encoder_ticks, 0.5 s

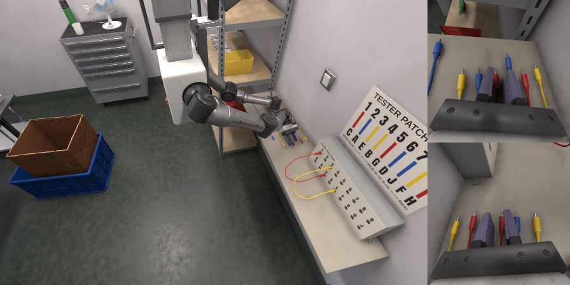R joints 58 5 -91 43 22 -106 -49, 605 -204 30, 10 -88 -47, -99 -12 0, 21. L joints 39 -7 -25 42 -50 -94 -77, 625 212 30, 18 86 -47, 98 -21 0, 21. Torso joints 453. Base. Camera -64 -863 1004, 15 62 -77, 96 -26 -3
2703,2099,1016,2542,2293,837,1489,21,2496,1970,1762,2526,1481,973,1170,21,453,0,0,2048

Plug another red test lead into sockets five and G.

2695,2086,1014,2512,2289,857,1489,21,2502,1965,1762,2494,1482,988,1190,21,453,0,0,2048
